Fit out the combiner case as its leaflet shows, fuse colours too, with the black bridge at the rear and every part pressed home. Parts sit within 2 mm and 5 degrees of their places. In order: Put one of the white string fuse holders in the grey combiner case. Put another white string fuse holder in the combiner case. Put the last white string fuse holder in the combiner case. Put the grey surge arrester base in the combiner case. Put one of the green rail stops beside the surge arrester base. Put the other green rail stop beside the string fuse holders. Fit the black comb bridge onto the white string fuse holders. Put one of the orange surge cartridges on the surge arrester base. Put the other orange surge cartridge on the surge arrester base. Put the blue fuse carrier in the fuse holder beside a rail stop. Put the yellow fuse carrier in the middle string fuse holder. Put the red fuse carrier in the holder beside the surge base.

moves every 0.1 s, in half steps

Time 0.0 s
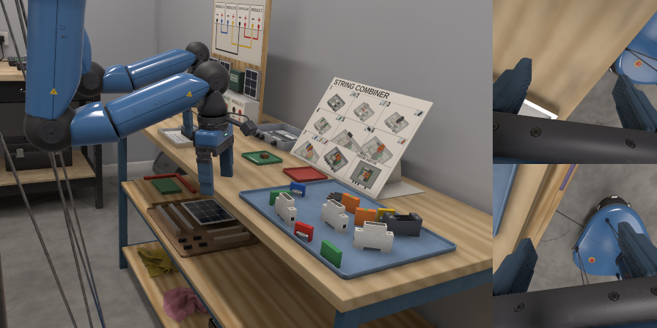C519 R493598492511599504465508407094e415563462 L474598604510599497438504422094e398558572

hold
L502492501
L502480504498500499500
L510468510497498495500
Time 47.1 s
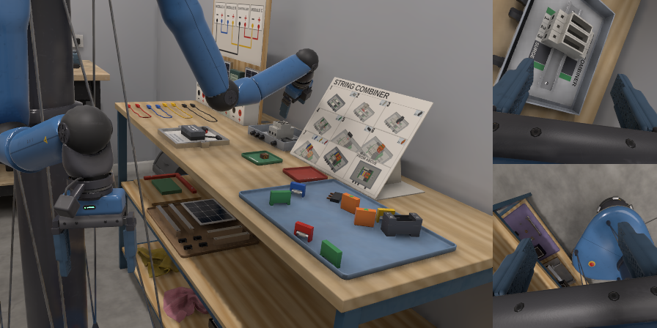C519 R450610417509599492401508489094e388575473 L550586657498580561561453564091e489564582

L542470388491474437500
L546476386482472438500
L546480383474472439500
L544484382467470441500
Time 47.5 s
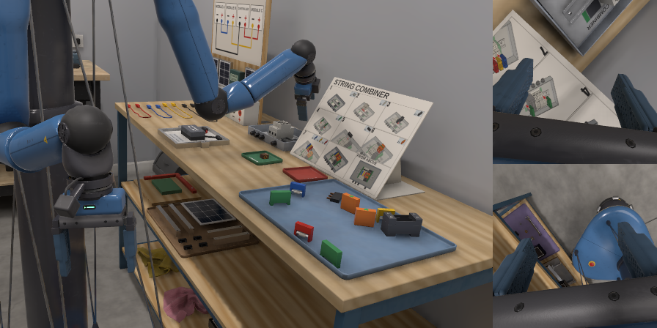C519 R450610417509599492401508489094e388575473 L560580632524582551521444580091e483569572

L544490379461468446500
L543494376451466452500
L542496375446466458500
L541498377442464467500
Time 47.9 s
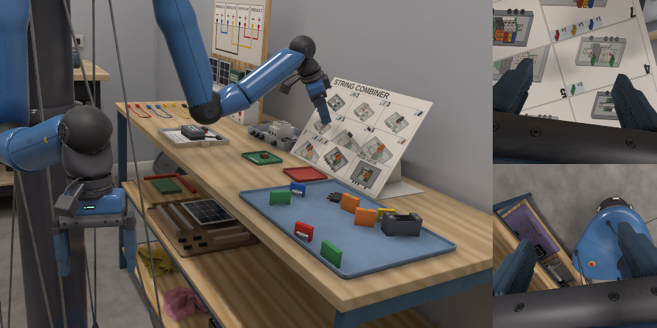C519 R450610417509599492401508489094e388575473 L569579605543585530483475595091e480571566

L539502376437462473500
L539502376437462483500
L537504374437462493500
L536504376438460502500
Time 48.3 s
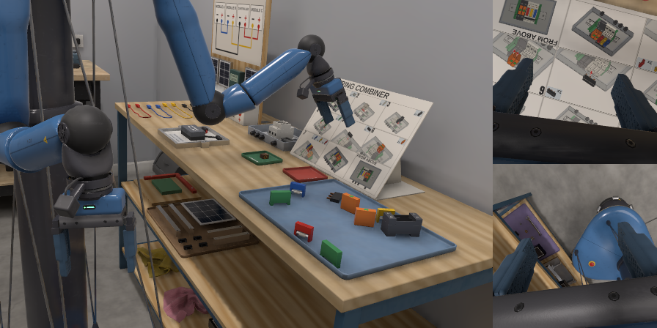C519 R450610417509599492401508489094e388575473 L577579578547588503455521587091e483570563

L535506375440458509500
L533508376444460517500
L533512376449460523500
L532514378455460528500
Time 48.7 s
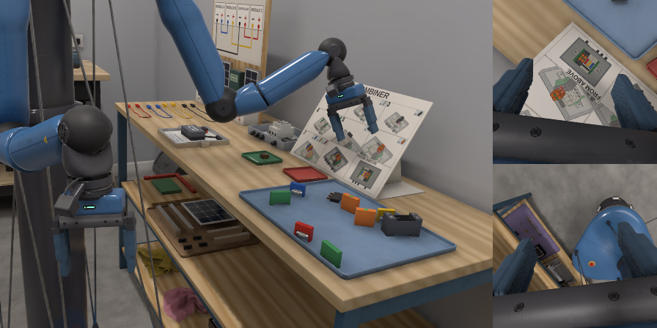C519 R450610417509599492401508489094e388575473 L584581552537591481428542555091e491567560

L529518378461460530500
L529522378468462534500
L530526381473464535500
L530530381478464534500
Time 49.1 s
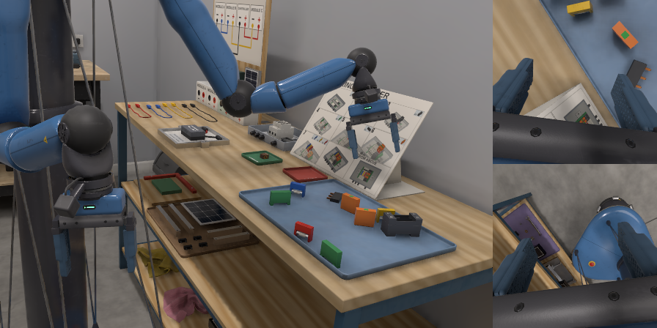C519 R450610417509599492401508489094e388575473 L591586526522592468407530523091e502561553

L527536384484464533500
L527540391491468531500
L525540400493472528500
L521540415496476522500
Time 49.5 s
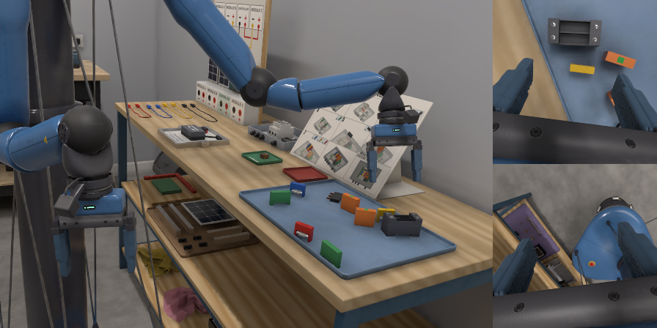C519 R450610417509599492401508489094e388575473 L597595503508594466400509499091e513551543

L517540432499480517500
L513536451500486513500
L507532465499492507500
L503524480500496503500
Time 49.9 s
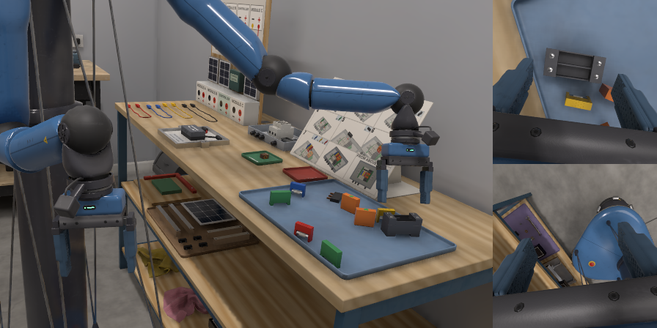C519 R450610417509599492401508489094e388575473 L599603493503594466400500490091e520542536

L502516491
L501508498500498500500
hold
hold
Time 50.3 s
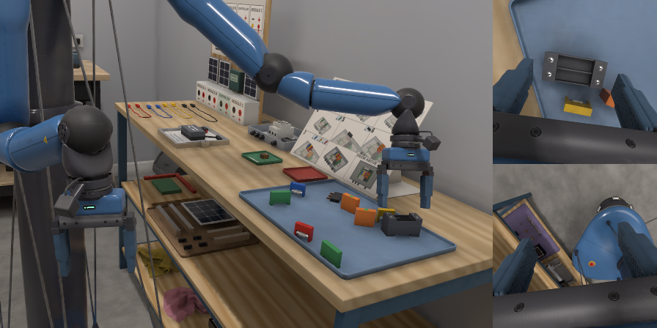C519 R450610417509599492401508489094e388575473 L599604492503594466401500489091e521540535

L500510497
L499522494
L501526493
L501524493
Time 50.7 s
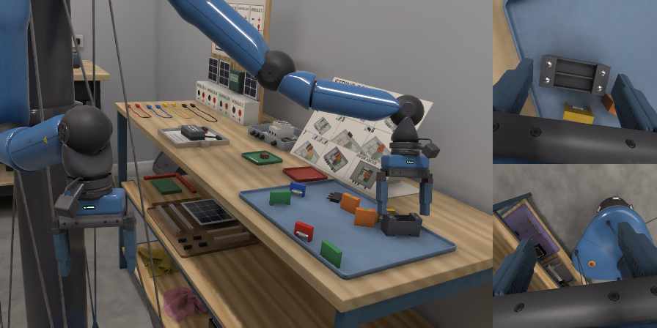C519 R450610417509599492401508489094e388575473 L599609491503594466401500489091e522539535

L501516496
L500508497498500499500
hold
L499502502
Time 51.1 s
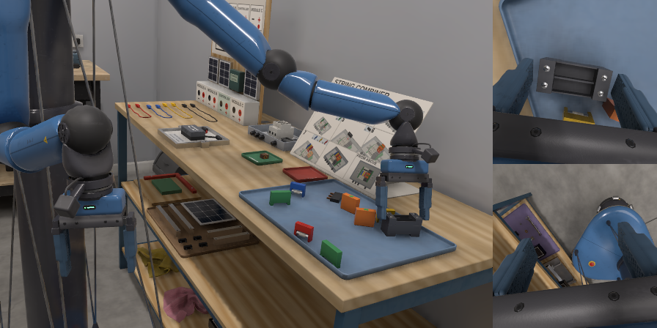C519 R450610417509599492401508489094e388575473 L599611491504594466401500489091e523538534

hold
L500500500500500500475
hold
hold
hold
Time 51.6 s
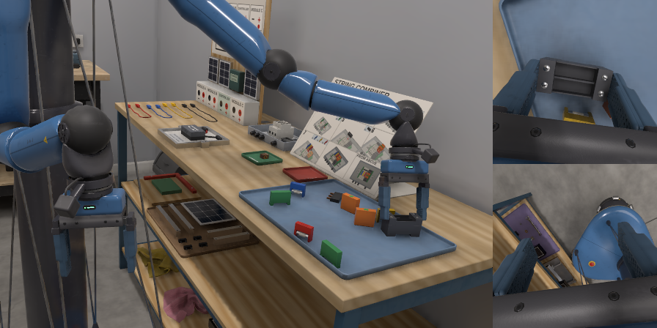C519 R450610417509599492401508489094e388575473 L599611491504594466401500489077e523538534

hold
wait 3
L499484502
L502466501498500496500
L503448502497500488500
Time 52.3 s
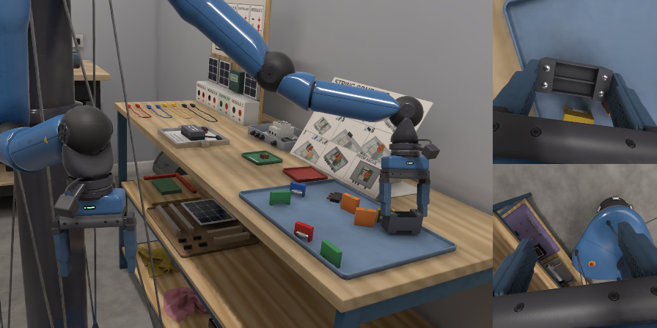C519 R450610417509599492401508489094e388575473 L600608491505594465401501489077e521540535

L501432508493500479500
L496420518491500473500
L495412529491500470500
L489414547493498474500
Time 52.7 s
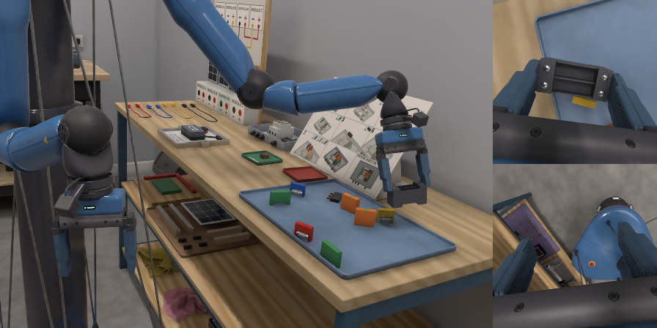C519 R450610417509599493401508489094e388575473 L599591494523589461403520489077e510553540

L479422572497496485500
L469440598502494494500
L464462611504492498500
L460482619504492498500
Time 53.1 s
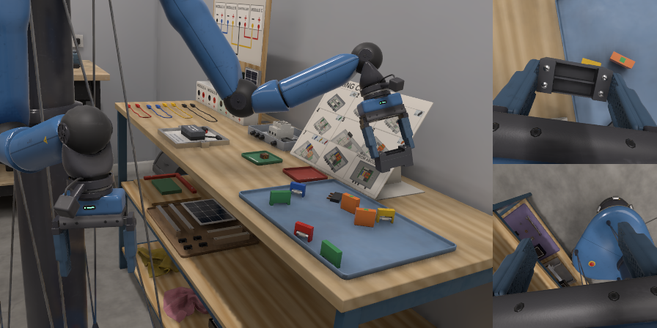C519 R450610417509599493401508489094e388575473 L593578514532587462405528484077e503560548

L459494623505490497500
L461502624507488495500
L461504624508488493500
L461504624510490490500
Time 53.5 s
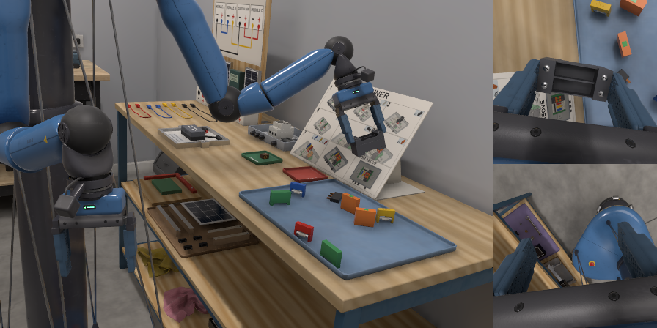C519 R450610417509599493401508489094e388575473 L584577540538587468408532478077e492566558

L463500626513492487500
L463498626518496486500
L461496627525500484500
L463492628532506482500
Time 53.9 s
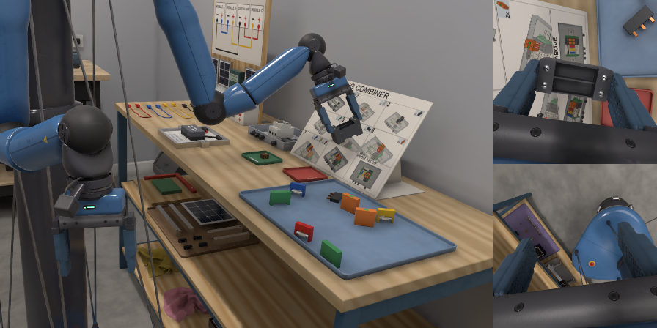C519 R450610417509599492401508489094e388575473 L575577568548585481413545480077e482570564

L464490627542514482500
L464490627554522486500
L464490627565530492500
L465492620568536500500
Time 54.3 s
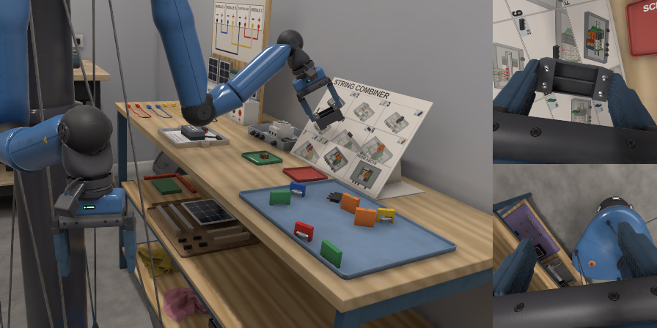C519 R450610417509599492401508489094e388575473 L567574595556583505418555514077e474572566

L468494609571542510500
L469498598571546520500
L472502587569548529500
L476504580564550535500
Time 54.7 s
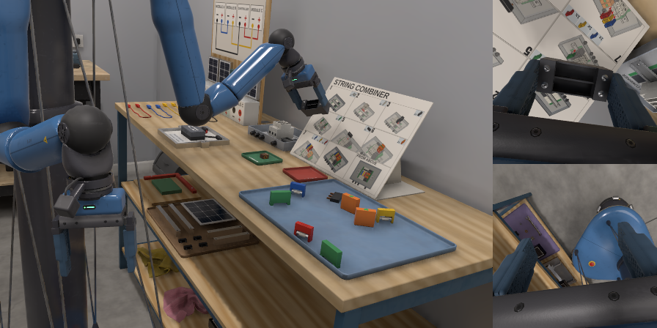C519 R450610417509599492401508489094e388575473 L560573616551581529426524563077e473572568

L479506572556552542500
L478506567551552548500
L479508562546554551500
L483510558539556554500
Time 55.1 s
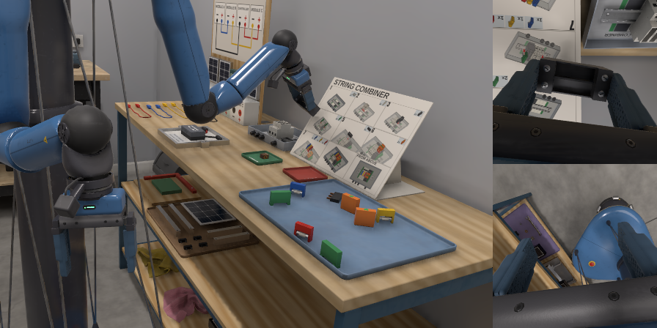C519 R450610417509599492401508489094e388575473 L555575631537583543459474587077e476571571

L484510556534556554500
L484512553530558556500
L486514553524560557500
L487516556518560558500
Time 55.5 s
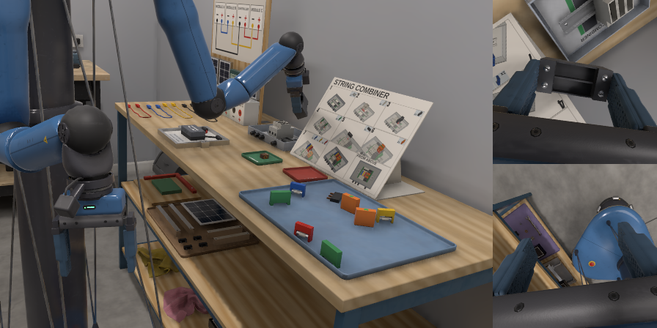C519 R450610417509599492401508489094e388575473 L551578643521585548516448584077e481568576

L492518559513562558500
L497524566507562556500
L500534574502558552500
L503550571493548548500
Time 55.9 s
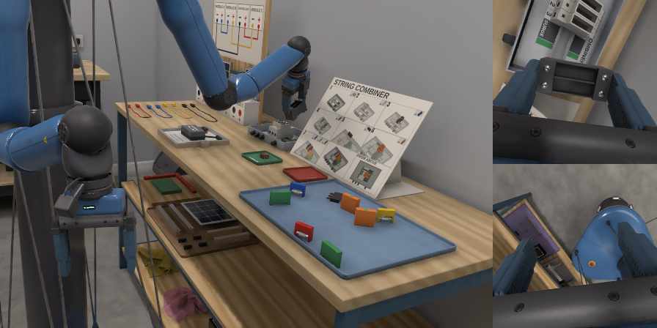C519 R450610417509599493401508489094e388575473 L550584657506588546570463562077e489563585

L503566561483532545500
L500572543478518538500
L499566524481508528500
L496556512486502517500
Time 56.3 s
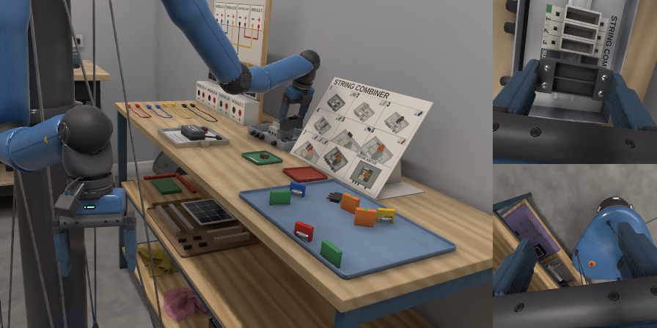C519 R450610417509599492401508489094e388575473 L550599668486593533585495552077e498552596

L496540505492500507500
L498526503496500502500
L499516502
L500508500
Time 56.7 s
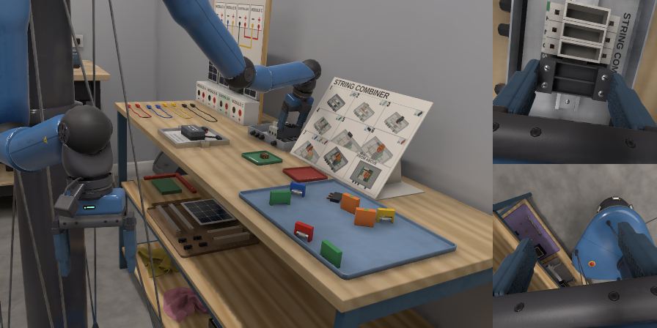C519 R450610417509599492401508489094e388575473 L550606669482594529586500552077e500550599

hold
L500500500
hold
hold
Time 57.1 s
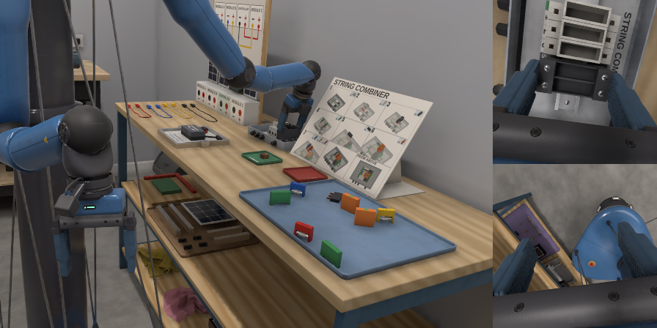C519 R450610417509599492401508489094e388575473 L550607669482594529586500552077e500550599

L496500502
L495504506
L496510505
L499512502
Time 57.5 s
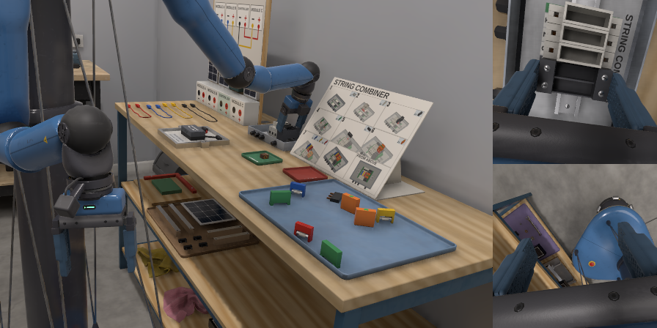C519 R450610417509599492401508489094e388575473 L549608670482594529586500552077e500550599

L500514500
L500514500
L500514497498500499500
L498522499497500500500
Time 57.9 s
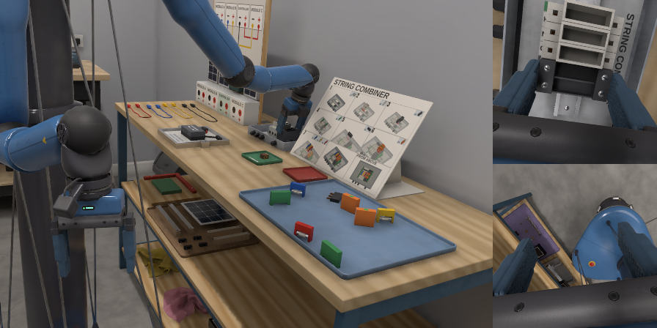C519 R449610417509599493401508489094e388575473 L549610670483594530586499552077e500549599

L498528499
L498534499494500501500
hold
hold
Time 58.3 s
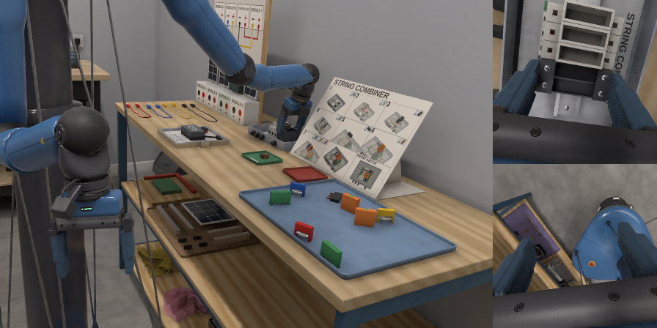C519 R449611416509599493401508489094e388575473 L549610670483594529586500552077e501548600

L498524499497500500500
L497512498499500502500
L498502499
L498494499500500500500
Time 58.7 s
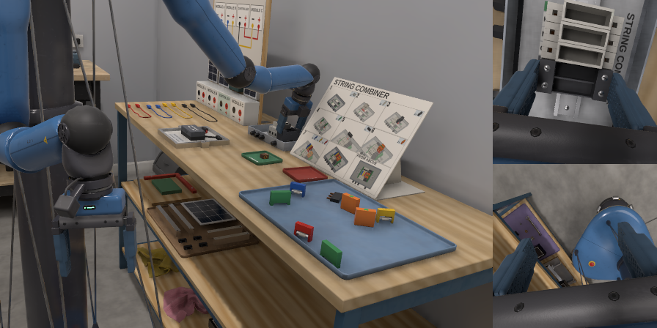C519 R450610417509599492401508489094e388575473 L549609670482594529586500552077e500549599

hold
L498494499
hold
hold
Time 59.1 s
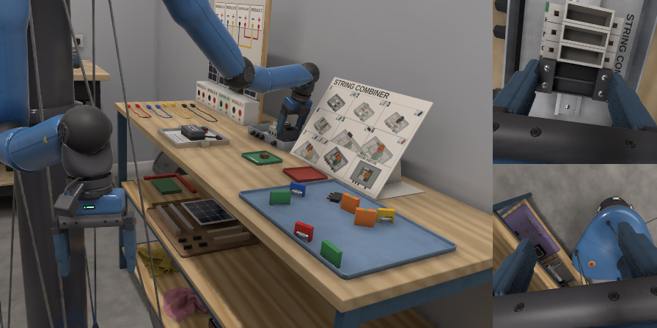C519 R450610417509599492401508489094e388575473 L549609669483594530586500552077e500550599

L500504500
L500512500
L498516499497500500500
L498518499
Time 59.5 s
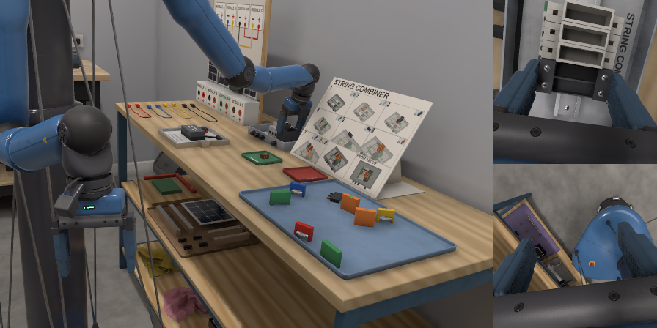C519 R450610417509599493401508489094e388575473 L549610670483594529586500552077e500549599

L498524499497500500500
L498530499
L498536499494500501500
L500542497
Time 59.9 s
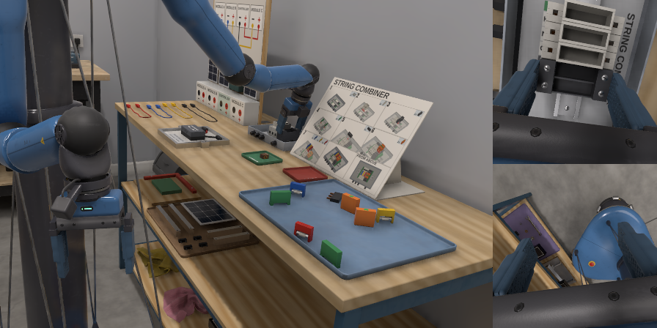C519 R449611416509599493401508489094e388575473 L549610670482594530586500552077e501548600

hold
L500538497
L498528499
L498514499497500500500
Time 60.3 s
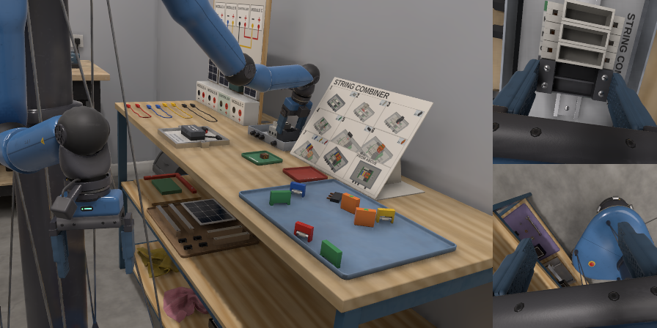C519 R449611417509599493401508489094e388575473 L549610670482594529586500552077e501548600

L498502499498500499500
L498492499500500500500
L498490499
hold
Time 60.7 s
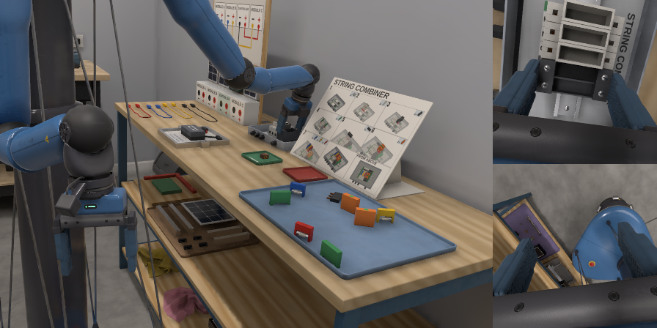C519 R450610417508599492401508489094e388575473 L549610670482594529586500552077e500550599

hold
L498494499500500500510
hold
L500496497
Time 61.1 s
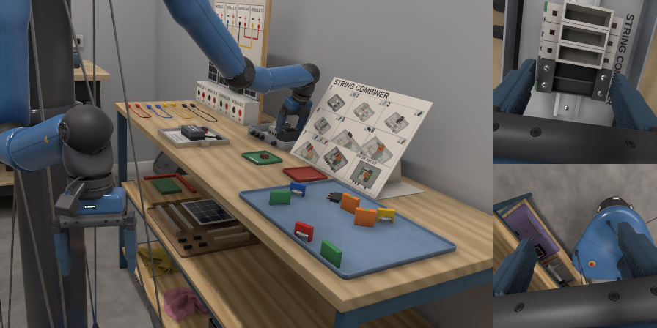C519 R450610417509599492401508489094e388575472 L549609670482594530586500552087e500550599

hold
hold
hold
hold
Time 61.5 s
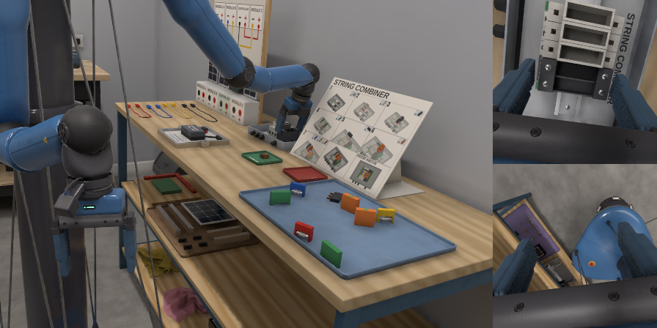C519 R450610417509599492401508489094e388575472 L549609669482594529586500552087e500550599

hold
hold
hold
hold
L500486500
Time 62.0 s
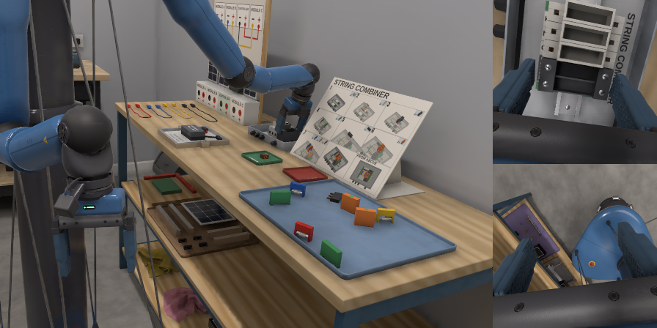C519 R450610417509599492401508489094e388575473 L549609669482594529586500552087e500550599

L500468500501500498500
L500448497505502494500
L500434490507502491478
L500424474512502484500
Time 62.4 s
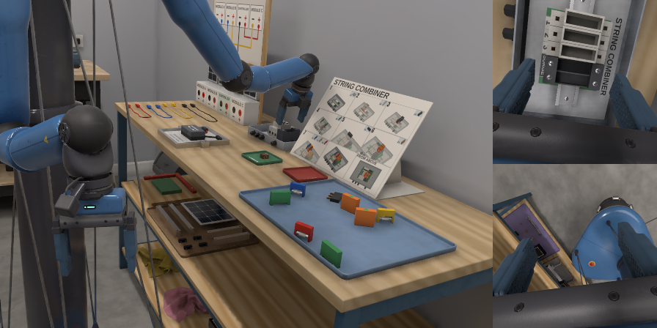C519 R450610417509599492401508489094e388575473 L549599669486594533586495551087e498553597

L499424453513504480500
L495440425510508477500
L492456403506510477500
L489472387501512476500
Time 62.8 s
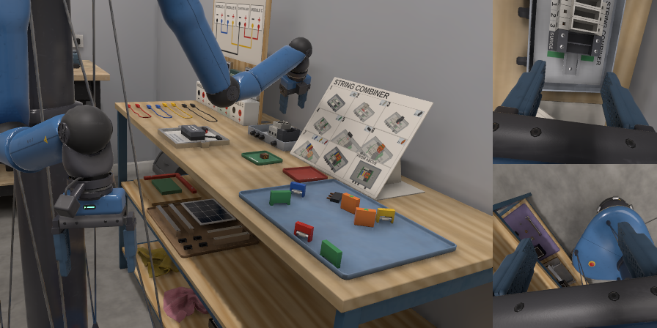C519 R450610417509599492401508489094e388575473 L548585653504591540586476545065e488563585

L488482379496512476500
L489490375493514477500
L490494373489514476500
L489496372483514479500
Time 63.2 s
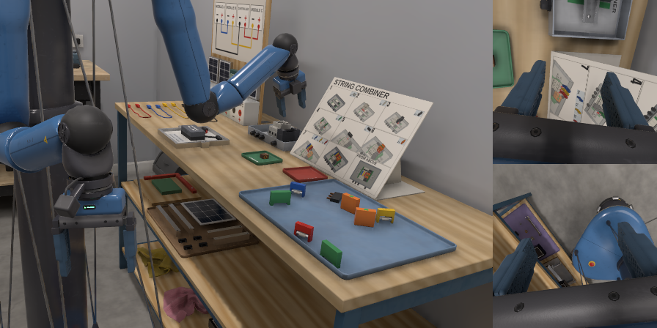C519 R450610417509599492401508489094e388575473 L546582626525590535584462538065e474572570

L488498369481516482500
L488500369478516486500
L488502369476514489500
L487504368472514493500
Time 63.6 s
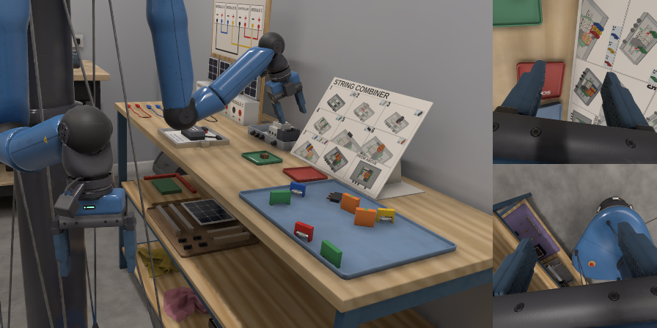C519 R450610417509599492401508489094e388575473 L544581598539590518584457535065e462575561

L484506368471516498500
L483508370473516502500
L482514367473514505500
L481520368475514509500
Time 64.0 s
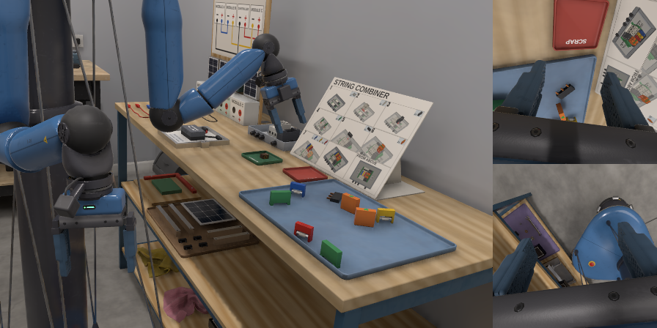C519 R450610417509599492401508489094e388575473 L540583570539592496587464533065e454575557

L481524371476514511500
L482532374479512514500
L482540377482510516500
L482546384487510520500
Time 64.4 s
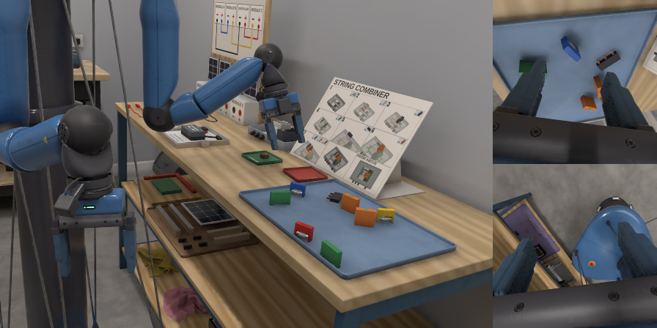C519 R450610417509599492401508489094e388575473 L536590542529594480593478530065e451575557

L482550397492508524500
L484552414495506526500
L487548432497504523500
L493544451499502517500
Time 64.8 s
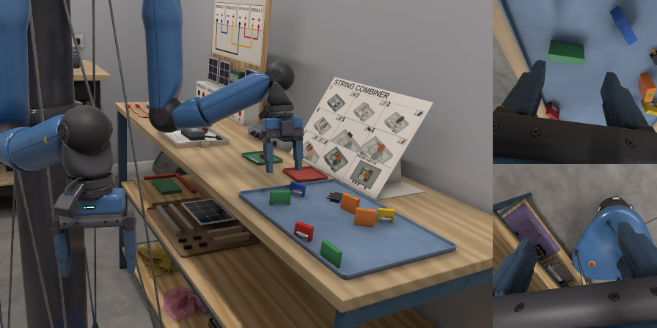C519 R450610417509599492401508489094e388575473 L533600523511596475597495526065e455575556

L496536469500502510500
L496526482
L497518490
L500510497
